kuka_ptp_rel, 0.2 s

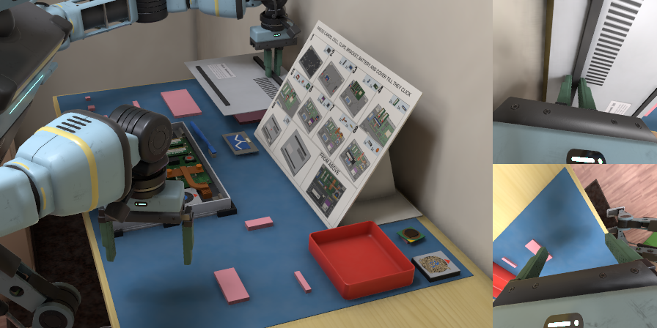R joints 143 58 -105 121 -80 87 -30, 442 -268 95, 0 0 -100, -100 -1 0, 108. L joints 125 54 -90 53 -91 93 -67, 602 544 72, 1 1 -100, -91 -41 -1, 14. Torso joints 340. Base. Camera 645 -1086 734, -6 86 -50, 100 7 1

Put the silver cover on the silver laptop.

R: PTP_REL {A1 -0.24, A2 0.06, A3 -0.15, A4 -0.02, A5 -0.19, A6 -0.19, A7 -0.10}
L: PTP_REL {A1 1.29, A2 6.50, A3 -1.27, A4 13.22, A5 1.37, A6 0.21, A7 6.76}
L: GRIP(0.0)
SET_torso({t1 1.6})
